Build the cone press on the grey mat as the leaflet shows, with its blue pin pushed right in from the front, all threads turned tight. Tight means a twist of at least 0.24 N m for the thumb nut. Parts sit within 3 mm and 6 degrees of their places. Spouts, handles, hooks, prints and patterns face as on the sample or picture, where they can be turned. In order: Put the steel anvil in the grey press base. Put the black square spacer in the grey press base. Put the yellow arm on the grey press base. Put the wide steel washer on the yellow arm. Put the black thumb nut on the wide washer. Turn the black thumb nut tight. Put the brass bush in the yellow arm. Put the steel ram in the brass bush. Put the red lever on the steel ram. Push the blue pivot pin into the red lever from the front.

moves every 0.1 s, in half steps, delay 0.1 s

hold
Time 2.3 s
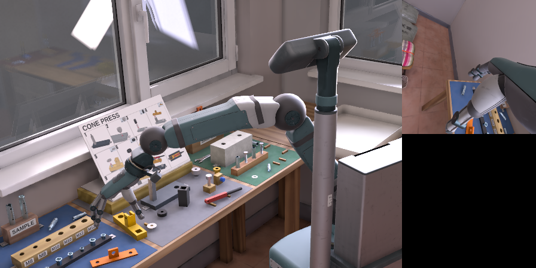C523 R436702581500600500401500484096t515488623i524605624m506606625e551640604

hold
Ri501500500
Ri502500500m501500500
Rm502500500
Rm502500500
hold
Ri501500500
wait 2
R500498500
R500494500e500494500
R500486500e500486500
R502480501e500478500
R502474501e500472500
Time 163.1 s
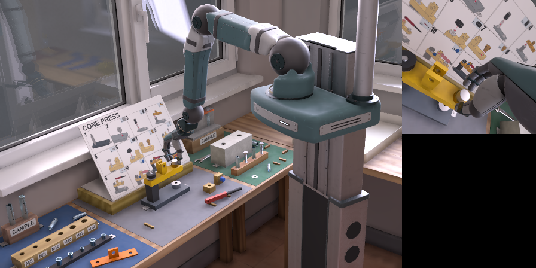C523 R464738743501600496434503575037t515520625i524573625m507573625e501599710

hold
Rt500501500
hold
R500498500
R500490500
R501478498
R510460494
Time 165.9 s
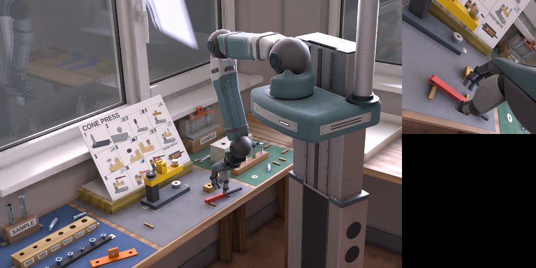C523 R507761723500600499447501585032t515523624i524571625m506571625e513622721

R498524499t500506499i500497500m500497500
R500516500t500501500i500499500m500499500
R500508500t500498500
Rm500501500
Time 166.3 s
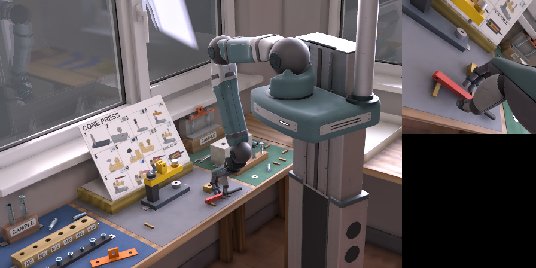C523 R507766723500600499447501585026t515527624i524569625m507568625e513628720

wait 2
Rt500504500i500496500m500496500
hold
Rt500504500i500496500m500496500
Rt500504500i500496500m500495500
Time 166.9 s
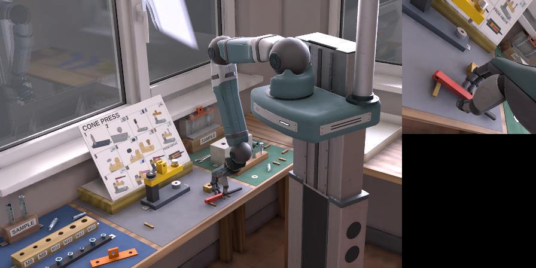C523 R507766723500600499447500585023t515528624i524566625m507566625e513628720

Rt500504500i500496500
Ri500495500m500495500
Rt500503500i500495500m500495500
Rt500504500i500495500m500495500
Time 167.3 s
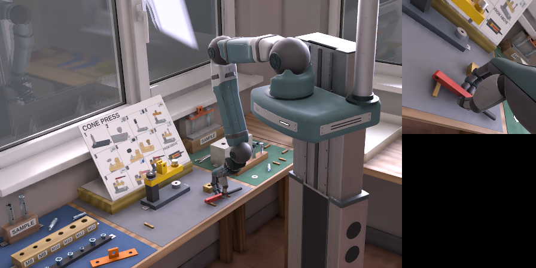C523 R507766723500600499447500585013t516532624i524561625m507560625e513628720

Ri500495500m500495500
Rt500499500i500495500m500501500
Rt500502500i500499500m500499500
Rt500507498i499498499m500497498
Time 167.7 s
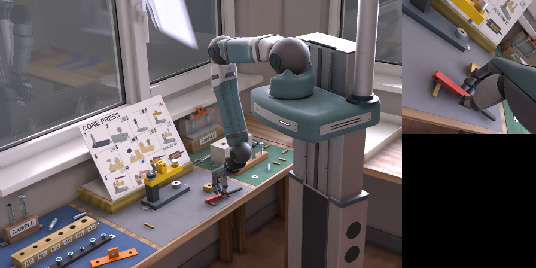C523 R507766723500600499447500585010t515532625i524556626m507558626e513628720

Rt501513496i499497498m499494497
Rt501515495i499495498m499493497
R500498500t501513496
R499488502i499494498
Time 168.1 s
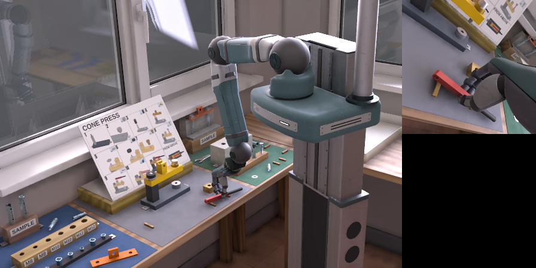C523 R507766723500600499447500585007t515534624i524557625m506557625e513628720

R494474503
R479454509500496500500
R461438517502492501500
R445430524500490500500
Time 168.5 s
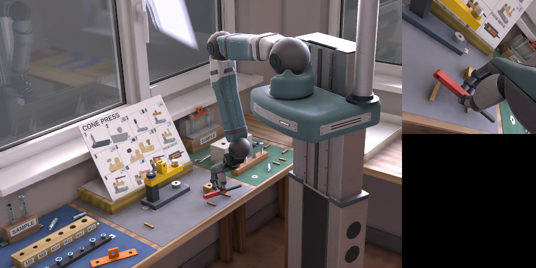C523 R503759724499600500445500584007t515534624i524557625m506557625e511618719

R433428529501488498500
R429426531501488498500
R429428528500488500500
R429428528500490500500
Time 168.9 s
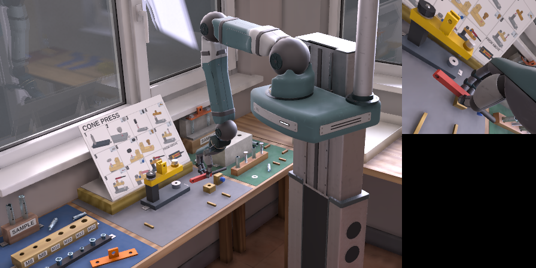C523 R489743731500600500438500579007t515534624i524557625m506557625e506600714

R428428530502490501500
R428430530502490501500
R428436530500490500500
R430456529500492500500
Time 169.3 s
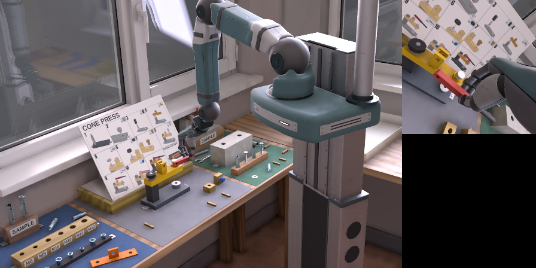C523 R476730737500600501433499574007t515534624i524557625m506557625e505590709

R437482526502492501500
R459506516
R485518505
R500514500
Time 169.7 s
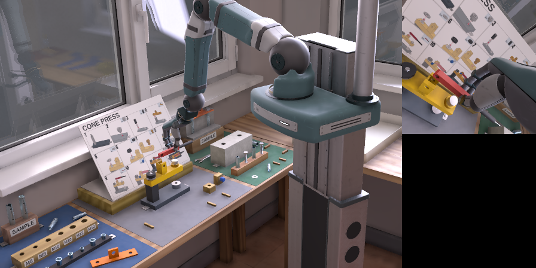C523 R463726742500600501429499571007t515534624i524557625m506557625e502589707

R500506500
R500502500500500500500
hold
hold
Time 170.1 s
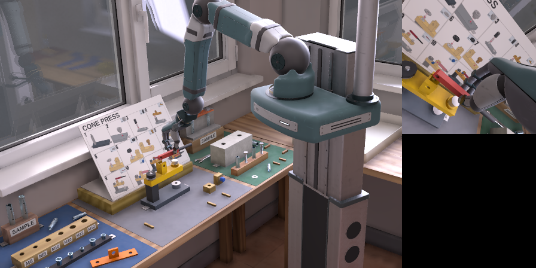C523 R463727742500600501429499571007t515534624i524557625m506557625e502590707

R500498500498498496500
R500496500493498492500
R500496500488496484500
R499498502486494480500
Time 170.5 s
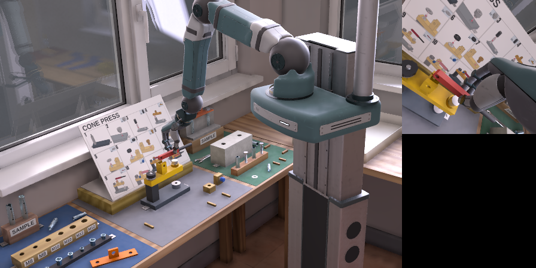C523 R463727742503600499429503570007t515534624i524557625m506557625e502589707

R499498502488494484500
R499498502493496489500
R499500502
R500504500498500499500i498493497
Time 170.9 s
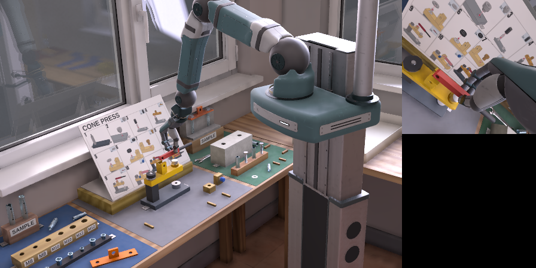C523 R463727742515598491427517566007t515534624i524557625m506557625e502588706

R500504500
hold
hold
hold
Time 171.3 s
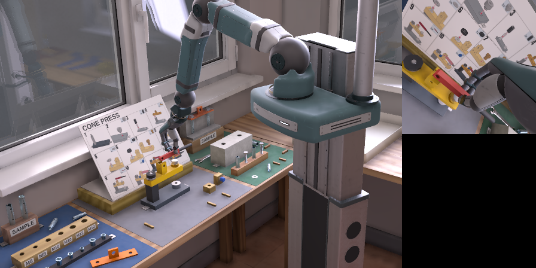C523 R463728742516598490427518566007t515534624i523556625m506557625e502589707

R497502501499498497500
R495506504
R495506504501498498500
R496506502
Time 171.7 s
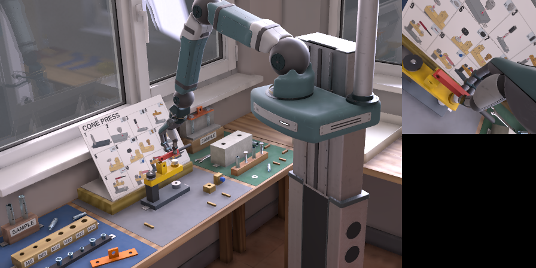C523 R462729743517598490427519565007t515534624i523556625m506557625e502591707

R496506502
R496506502
R499504502502500504500
R503502499507502508500
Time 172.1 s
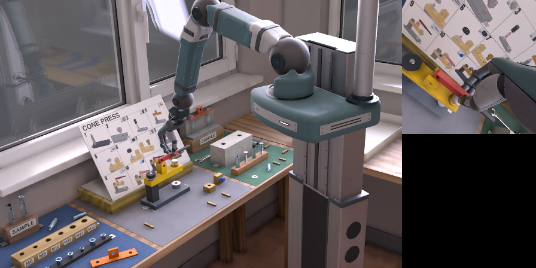C523 R462730743516598491426518565007t515534624i523556625m506557625e501592707

R506502497508502509500
R505502496508502509500
R505504496508502509500
R505504496508500509500
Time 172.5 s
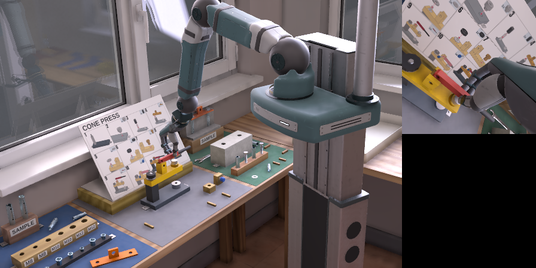C523 R462731743510599497426509567007t515534624i523556625m506557625e501592707

R505506496508500509500
R504506498508502509500
R505508496506502506500
R505510496504500505500
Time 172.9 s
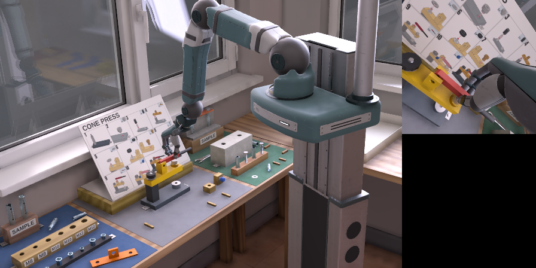C523 R463733742503600503427500568007t515534624i523556625m506557625e501595708

hold
hold
hold
R500500500t500510497i500495499m500496498
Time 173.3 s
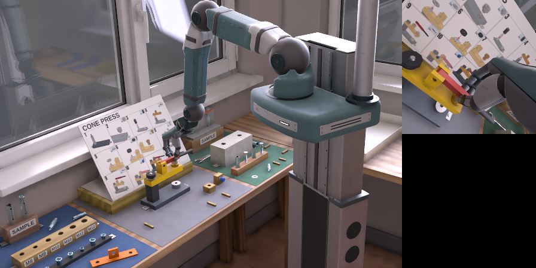C523 R463734742502600504426498568007t516534624i523556625m506557625e501596708

Rt500503499i500498499m500498499
Rt500499500i500501500m500501500
Rt500497500i500503500m500503500
Rt500495500i500505500m500505500
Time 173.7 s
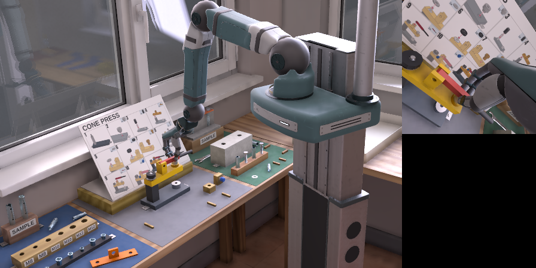C523 R463734742502600504426498568010t515533624i524558625m506558626e501596708

Rt500493500i500508500m500509500
Rt500496500m500507500
Rm500504500
hold
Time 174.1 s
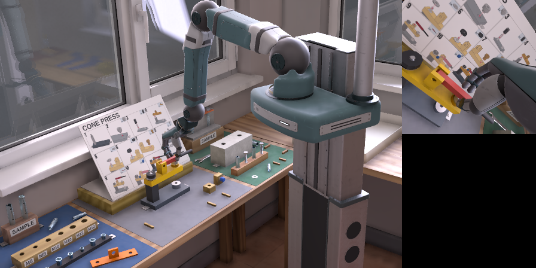C523 R463734742502600504426498568024t515527624i524565625m506566625e501596708

hold
R500498500
R500488500
R500478500
R502474501
R500474500
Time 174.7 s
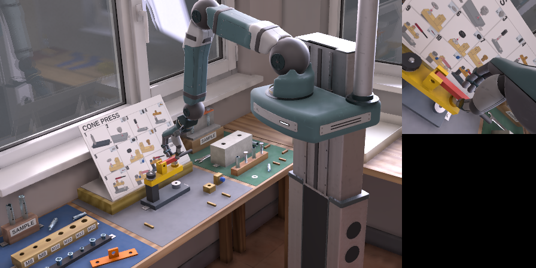C523 R463731742502600504426498568024t515527624i524566625m506567625e501593708

R501484498
hold
hold
hold
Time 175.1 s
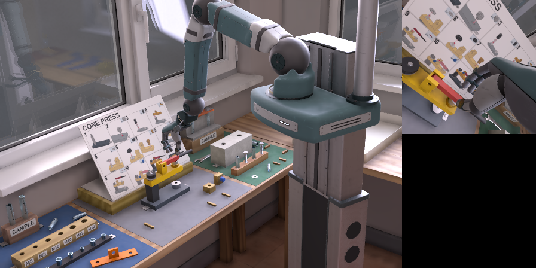C523 R463728742502600504426498568024t515527624i524566625m506567625e502590707

Rt500499501i500502501m500499499
Rt499491502i499512503m499492494
Rt499478502i497526502m499479476
Rt500468499i496532498m500478461
Rt501471497i493526496m501488461
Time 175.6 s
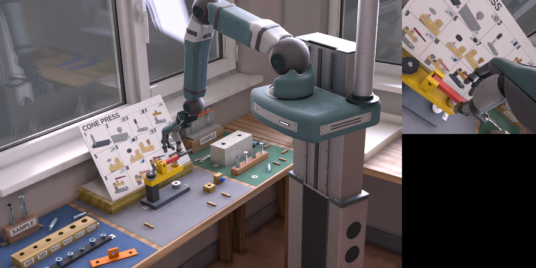C523 R463728742502600504426498568047t514506627i521591628m505546600e502590707

Rt501482496i494514496m501498478
Rt500492498m500499491
Rt500497499m500500495
hold
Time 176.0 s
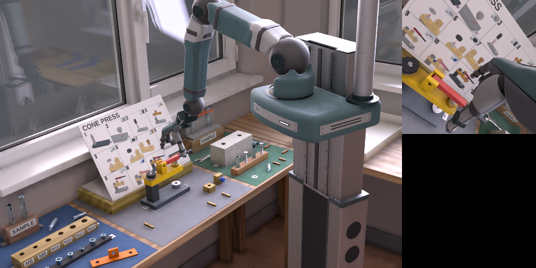C523 R463728742502600504426498568070t515488623i515605624m506543577e502590707

hold
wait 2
R500498500t500502501i500498501
R502486501t500516502i500483502
R503474502499502502500t500516501
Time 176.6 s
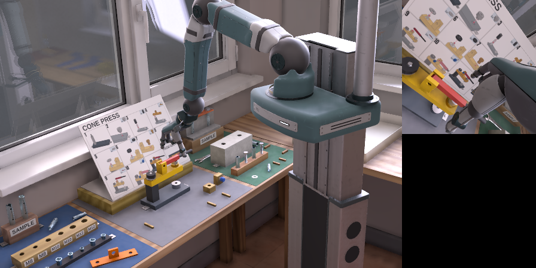C523 R463727742502600504426498568069t515489623i515604624m506543575e502590707

R512464502495510504500t500512500i500488500
R523460504492520507500i500491499
R531472506490526510500i500490499
R535490506489530512500t500502498i500488500
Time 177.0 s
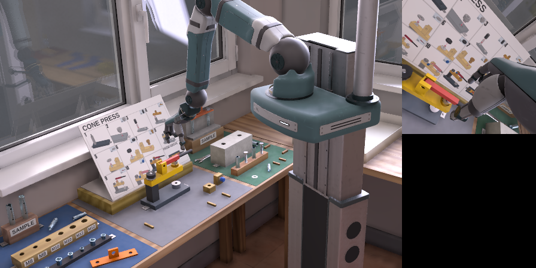C523 R467720742498600500434498575044t515505625i515584625m506543575e505583706

R537506507489530512500t500510499i500488500
R537516507489530512500t500512500i500495500
R537522507489530512500t500512500i500495500
R537524507489530512500t500511500
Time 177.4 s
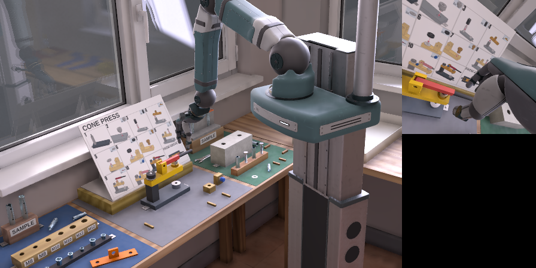C523 R474721743487599493453501588029t515514624i515573625m506543574e508583709

R537524507489532512500t500501500i500497500
R538526506488532514500t500504500i500492499m500500498
R540526507490532513500t501500500i500499500m500501500
R541528505490530513500t500506499i500495499m500500499
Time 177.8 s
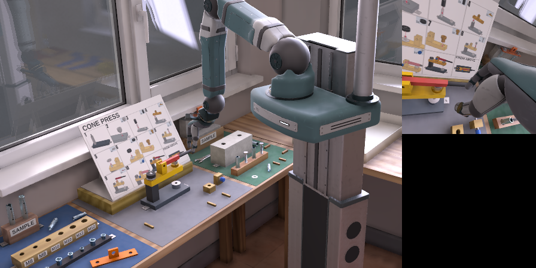C523 R483727745474596488478506597019t515521624i516567625m506543573e512589715

R538526506490530513500t500503500i500503500m500500501
R538526506490532513500
R540526507490532513500
R538528506490532513500
